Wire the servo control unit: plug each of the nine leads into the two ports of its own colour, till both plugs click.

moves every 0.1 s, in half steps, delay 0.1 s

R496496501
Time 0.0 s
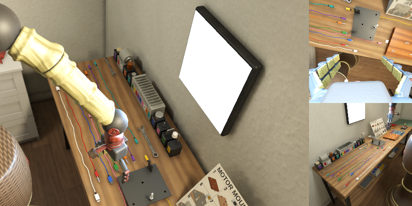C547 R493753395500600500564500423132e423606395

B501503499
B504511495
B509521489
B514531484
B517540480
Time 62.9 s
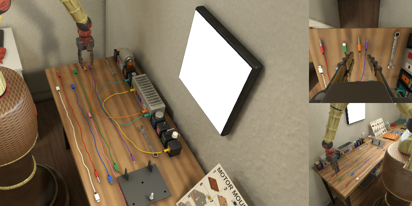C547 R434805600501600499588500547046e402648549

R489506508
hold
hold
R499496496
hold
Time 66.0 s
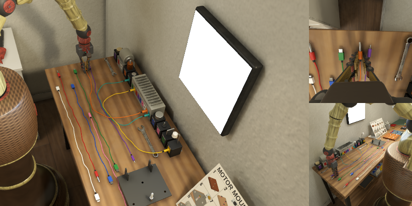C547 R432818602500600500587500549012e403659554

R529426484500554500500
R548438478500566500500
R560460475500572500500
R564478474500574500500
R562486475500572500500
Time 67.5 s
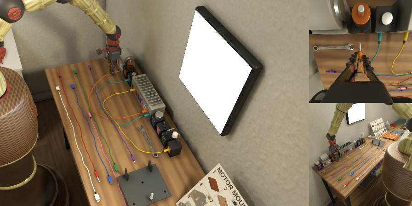C547 R475807587499600499544500410012e424658539

R511504502
R506498499
hold
hold
hold
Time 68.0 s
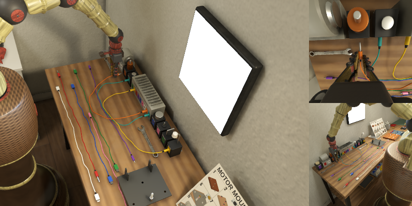C547 R478810587500600500543500410012e426662539

R507496503
R516496507500498500500
R515496505
R511496502
R506496501
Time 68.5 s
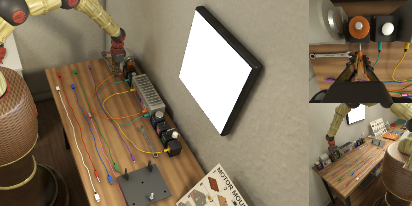C547 R481810589500600499544500410012e427664540

R504496501
hold
hold
hold
R509494502502500500500
R520494508
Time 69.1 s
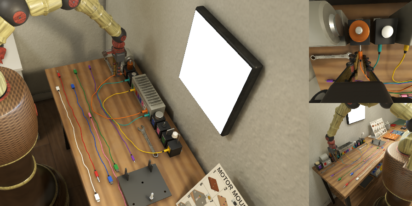C547 R482810590500600500544500410012e427665540

R524494509
R522494510
R522492510501500496500
R525490511
R527488513503500495500
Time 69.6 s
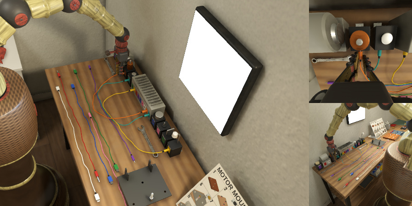C547 R485810591499600499544500410012e429668541

R527486513505500495500
R522486510
hold
hold
R509490504503502495510
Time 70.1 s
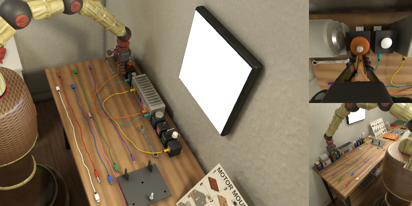C547 R488810592499600499544500410012e430670541

R500494500504502497505
R500494498502500498500
R500494498
hold
hold
